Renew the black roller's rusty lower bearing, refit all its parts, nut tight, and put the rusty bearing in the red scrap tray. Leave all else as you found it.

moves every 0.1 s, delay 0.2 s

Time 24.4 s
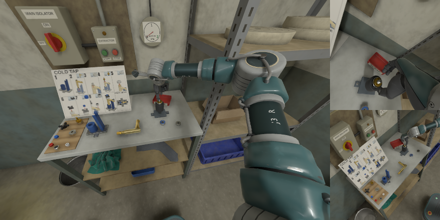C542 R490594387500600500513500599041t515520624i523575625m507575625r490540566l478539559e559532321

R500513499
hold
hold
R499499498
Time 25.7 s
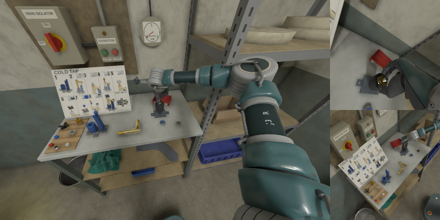C542 R490602387500600500513500599030t515523624i523568625m506568625r490540566l478539559e558536322

Ri500501500m500499500
Rt500505499i500499499m500497499
Rt501507499i500498499m500496499r500500497l501500498
Rt500505499m500497499
R500500499t500505500m500497499r500500497l501500497
Ri500498500m500497499r500500497
Rt500505499i500497500m500496499l500500498
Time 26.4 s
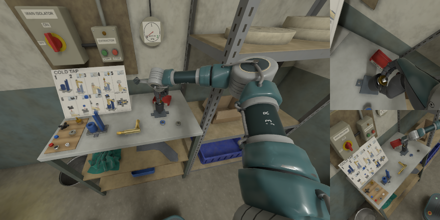C542 R490602387500600500513500599026t515525624i524566625m506566625r490540563l479539558e558536322

Rr500501498l500501498
R499500499t500506499m500495499
R499499499
R499497499t500507499i499497499
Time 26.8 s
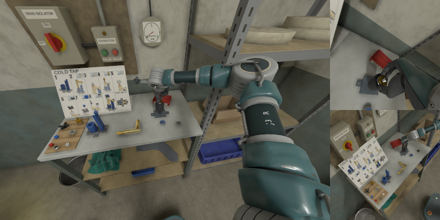C542 R490602387500600500513500599025t515525624i524564625m506565625r490541560l479540554e558536322

R500495498t501509498i499496499m500495498r499501499
R500489498t501510498m500494498r499501498l500500499
R500481499t501508498l500501498e500490497
R500476498r500501498
R501475497r500501498l500501498
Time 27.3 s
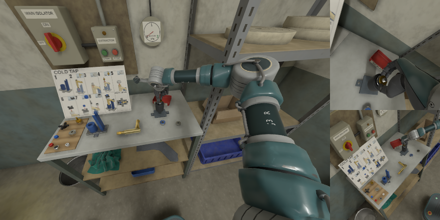C542 R490600387500600500513500599023t515526624i523564625m507565625r490542559l479540554e559535322

R507478492t500509498r500501498
R515483486
R527493476
R534502470
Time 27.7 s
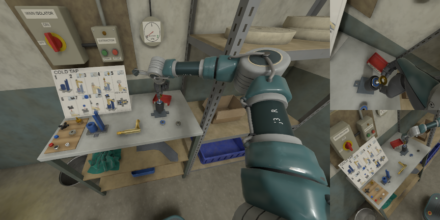C542 R492590386500600500513500599023t515526624i523564625m507564625r490543557l478542552e560530320

R537512468t500510498i500496499
R534520470t500511498i500495499m499494498
R528531474
R522537478i499495499
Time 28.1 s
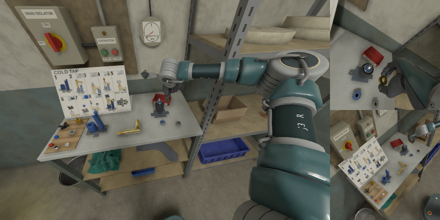C542 R504591375500600500513500599023t515526624i524564625m507564625r490543556l478542551e575531314

R517537483t501511497e516515493
R514532486t501512497e512512494
R510525489
R508518492
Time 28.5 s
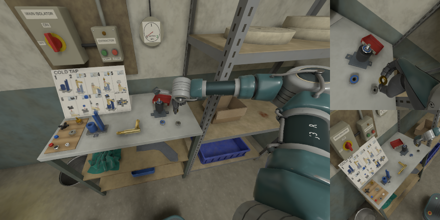C542 R515605366500600500513500599022t515526624i524563625m506564625r490543556l478542551e586538309

R504509495
hold
R499499499
hold
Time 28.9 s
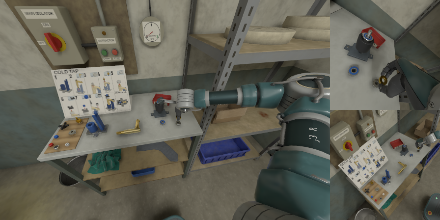C542 R518613363500600500513500599022t515526624i524563625m506564625r490543556l478542551e589541308

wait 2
R499509498
R500518498
R500521498
R500516499
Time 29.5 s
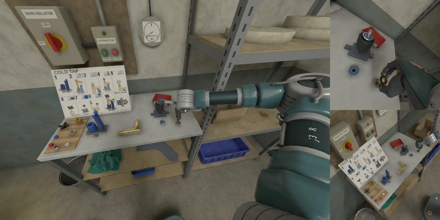C542 R518614363500600500513500599022t515526624i524563625m506564625r490543556l478542551e588541308

R499513498
R499511499
R500507499
R500503498
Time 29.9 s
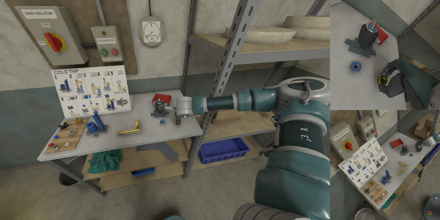C542 R518622363500600500513500599022t515526624i524563625m506564625r490543556l478542551e588544309

hold
hold
R500502498t500509498i499496499m500496499
R500501498t500503500i500499500m500499500
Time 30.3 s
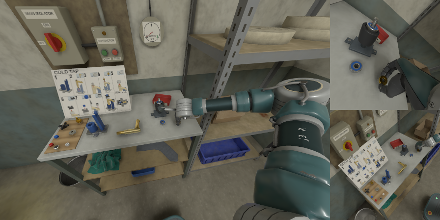C542 R518623363500600501513499599022t515526624i524563625m506564625r490543556l478542551e587545310

Rt500499500i500501500m500501500
Rt500499500i500501500
Rt500499500i500502500m500502501
Rt500498500i500503500m500503501
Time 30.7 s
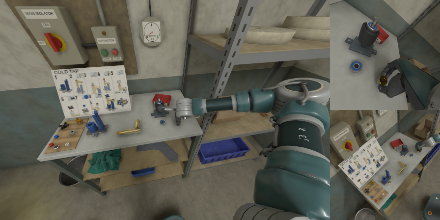C542 R518623363500600500513500599025t515525624i524564625m506564624r490543556l478542551e587545310

Rt500500499i500501500
R499492499t500495500i500508500m500508500r500499502l500499501
R498480499500500501500t500489500i500513500m500515500r500498504l500500503
R495467503501502504500t500484500i500517500m500519500r500499503l501498505e505489494
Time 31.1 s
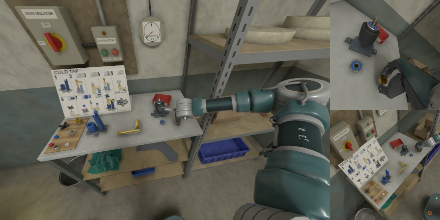C542 R518623363500600500513500599029t515523624i524567625m506567625r490543556l478542551e587545310

R491460507502505507500t500484500i500516500m501516500r500499507l500499503e503486495
R486456511504508510500t500491500m501509500r500499505l501498503e500487497
R483456514504509512500r500499505l501499503e500490498
R480460517504509514500r500500502e494492502
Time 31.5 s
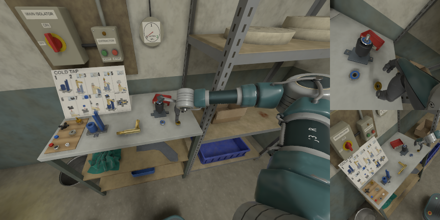C542 R516610365493600502518499598066t515506624i524587626m506588625r490541563l478540556e589541308

R477467519505509514500l500500502
R472479522505510514500
R469491525504510514500l500500501
R469498525504509513500
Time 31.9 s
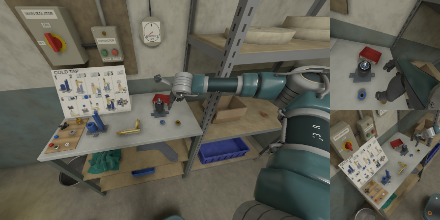C542 R506594373474596511531498595070t515504624i524589626m507590625r490540566l479539559e586537309

R472501522504507512500
R478501517504506510500
R483500512503505507500
R490500507502503504500
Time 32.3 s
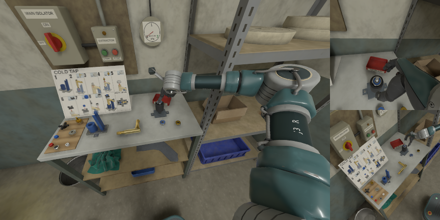C542 R494593384459589520543500590070t515504624i524589626m507590625r490540566l478539559e577538315

hold
hold
hold
hold
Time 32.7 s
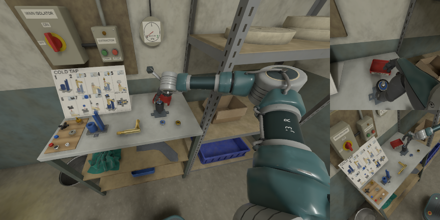C542 R491593387456587523546500589070t515504624i524589626m507590625r490540566l478539559e574540317

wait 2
R499511498t500504500i500497500m500496500
R499522498t500508500e497507503
R499530498t501527498i499488500m499488499r500500498l501501498e496510504
R500530498t500504500i500498500m500498500r500500501l501500500
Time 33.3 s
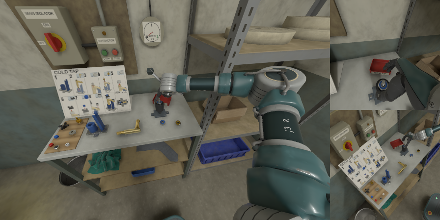C542 R490596387456587523546500589066t515506624i524588626m507588625r490540566l478539559e574541318

R500526498t500493500r500500501l500500501
R500520498t498486501m500504501r500500501
R498520499t495485501
Rt492484501i500501500m500501500
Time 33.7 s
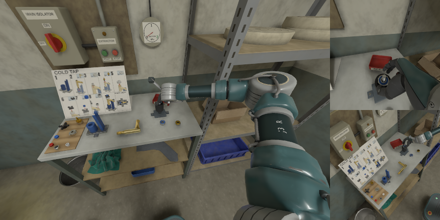C542 R491605388455586524546500589050t520518624i524584626m506584625r490540566l479539559e573545319

Rt489483500
Rt486483500
R498502500t495498500i500499500m500498500
Rt502505500i500495500m500495500
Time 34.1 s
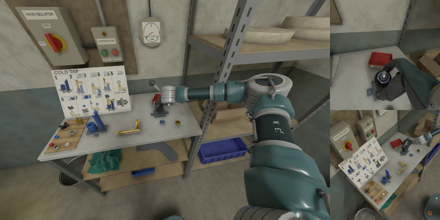C542 R490610387455587522546501589066t514504624i524585626m506585625r490540566l478539560e572546319

Rt504505500
Rt503504500i500495500m500495500
Rt501505500i500495500m500495500
Rt500506500i500495500m500495500
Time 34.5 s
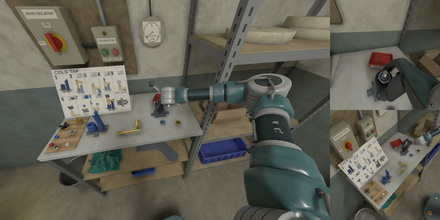C542 R491610387456587523546500589059t514506624i524581626m506581625r490540566l478539560e572546319

Rt500505500i500495500m500499500
Rt500505500i500495500m500501500
Rt501513499i499494499m500494499r500500499l501500499
Rt502530495i498486497m500484496r500500497l501500497
Rt504544487i498478494m499477492
Rt504544486i498477494r500500497l501500497
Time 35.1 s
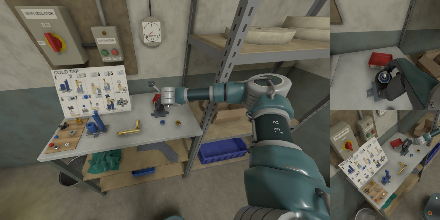C542 R490610387456587523546500589049t515513624i524575626m506577625r490540566l479539559e572546319

Rt504546484i497475493m499476491r500500497l501500497
Rr500500497
Rr500500497l500500498
Ri498475493r500500497l500500498
R500490499t503540488i498478494m500478493l500500498
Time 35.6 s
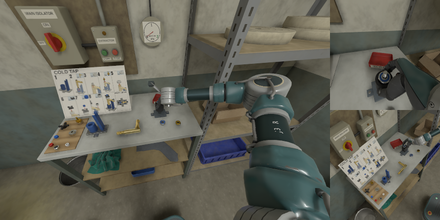C542 R490610387456587523546500589046t515514624i523575625m506576625r490540561l479539555e572546319

R500479499t502532492i498482496m500482495r500501497l500501498
R499468499t503537490i498480495m500480494
R499462498t506541487i498478494m500477492l500501499
R500457497t507545484i498476493m500475490r499501499l500501499
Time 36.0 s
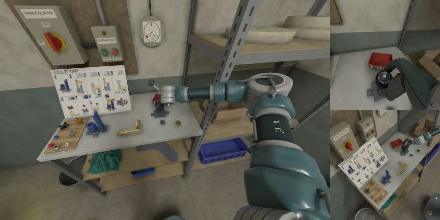C542 R491607386456587523546500589047t513514624i524575625m506577626r490540558l479540552e573545318

R500458498e502482495
R500470498t505546484m499476491r500502499l500501500e500484496
R500474500l500501500
R506476501499503500500
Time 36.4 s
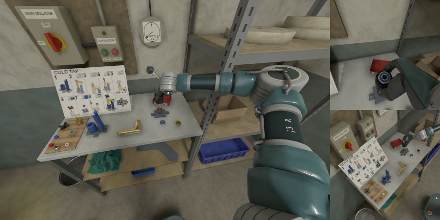C542 R491591387455586524546500589046t514514624i525574625m507576625r490541556l478541551e574539317

R515479501500507500500
R527494502500512500500
R537510504500516500500
R542524506500516499500
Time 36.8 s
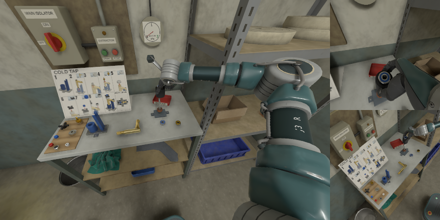C542 R494581387456587525550500586046t514514624i525574625m507576625r490543556l478542551e575534315

R541531506500514499500
R535538504500510500500
R528543503
R522543502e509516497
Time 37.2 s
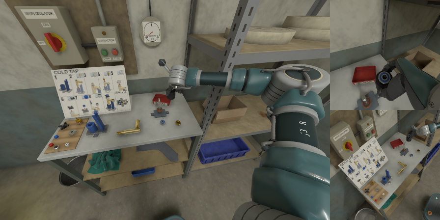C542 R510590390463587534568500574046t514514624i525574625m507576625r490543556l478542551e581539313

R517539502
R511533500
R507529499
R504524499
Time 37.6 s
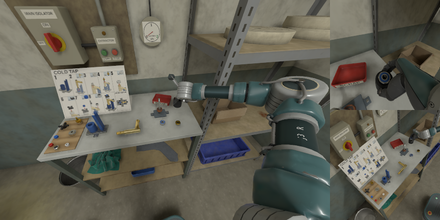C542 R520607392464587535570500571046t514514624i525574625m507576625r490543556l478542551e585546311

R501520499
R499512499500501500500
R499504499
hold
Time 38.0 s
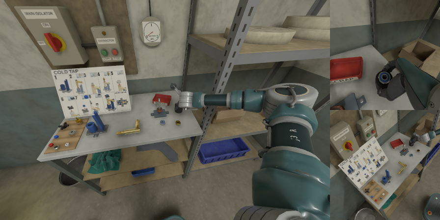C542 R523619392464587535570500571046t514514624i525574625m507576625r490543556l478542551e585550312

hold
Rt502529494i498485497m499485496
Rt500505500i500497500m500497500
Rt500499500i500501500m500501500
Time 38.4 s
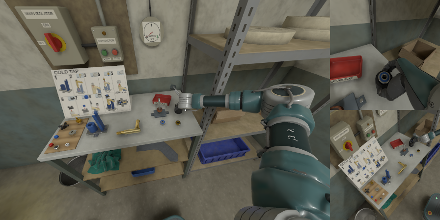C542 R523620392465587535571501570046t514514624i525574625m507576625r490543556l478542551e585551312

Rt500499500i500501500m500501500
Rt500499500i500502500m500502500
Rt500498500i500502500m500502500
Rt500494499i499507499m500507499r500499502l500499502
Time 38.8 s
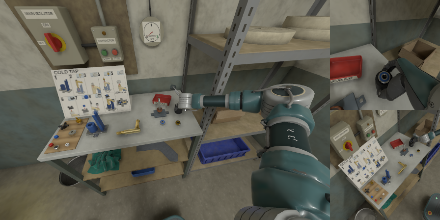C542 R523620392465587535571501570052t514511625i525577626m506579626r490543556l478542551e585551312

R499492499t501497500i499506500r500499504l501498503
R500479499t501500500i499504500m500503500r500497505l501498506
R496466498500497499500t501503500m500499500r500499506l500499503
R488457497498493497500e499481498
R479457497496488494500t500502500r499501503l500500502e493477501
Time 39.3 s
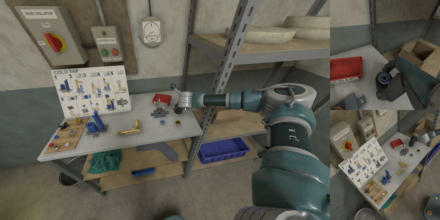C542 R523617392465587535571500570061t515508624i524583626m507585625r490541560l479540554e585550312

R473462497495485493500m500499500r500500502
R467471495495484492500r500500502
R458478493496486493500l500500502
R451489491497489495500
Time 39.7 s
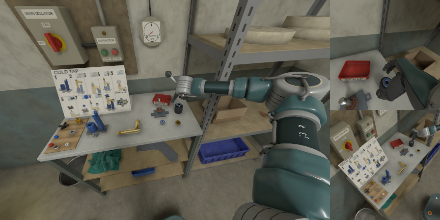C542 R515600391466591526560500580058t515510624i524583626m506583625r490541564l478540557e583541312

R449505490
R459522491l501499501e468503516
R476537494500500500500r500499500
R492543497
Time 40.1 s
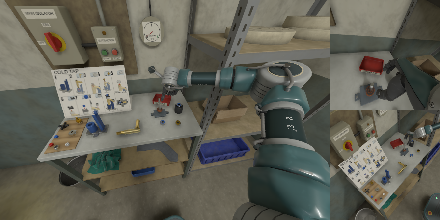C542 R497596388470594516546500589057t515511624i524583626m506583625r490541566l478540559e571537318

R499540498
R500531499
R499524498
R499516498
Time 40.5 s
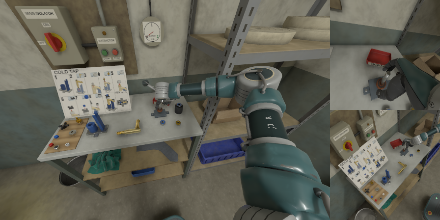C542 R491612387470594516546500589057t515511624i524583626m506583625r490540566l479539560e565543322

R499507499
hold
hold
R500499498
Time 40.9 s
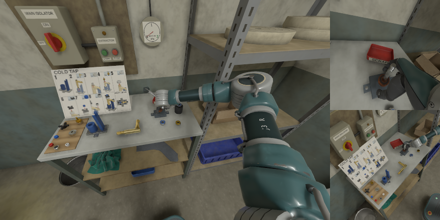C542 R491620387470594516546500589057t515511624i524583626m506583625r490540566l479539560e564547323

Rt500505500i500495500m500495500
hold
Rt500505500i500495500m500495500
Rt500504500i500495500m500495500
Rt500504500i500495500m500495500
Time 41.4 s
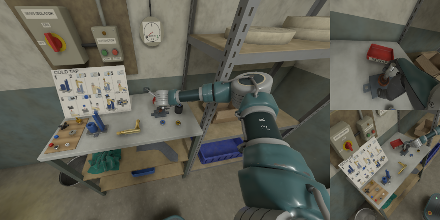C542 R491620387470594516546500589050t515514624i524579626m506579625r490540566l479539560e564547323

Rt500504500i500495500m500495500
Rt500504500i500494500m500495500
Rt500504500i500494500m500495500
Rt500504500i500494500m500495500
